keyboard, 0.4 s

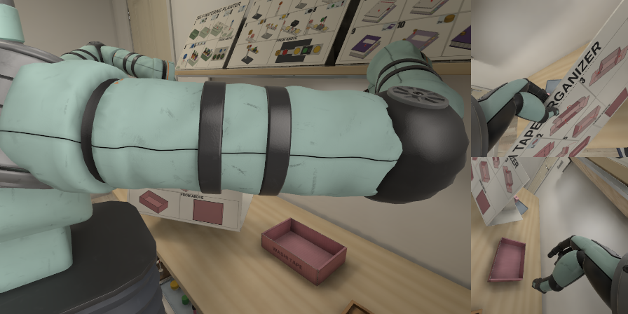R 250 181 538, 0 100 0, -6 0 100, 32, tips 13 9 104, 13 70 105, 5 36 62. L -173 198 792, -11 97 -21, -42 -24 -87, 0, tips 14 -35 104, 18 -44 105, 4 -43 105. Base. Camera 1314, -1 32 95, 100 2 0

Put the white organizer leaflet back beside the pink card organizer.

R> d1 s1 L> d55 r1 s96 e13
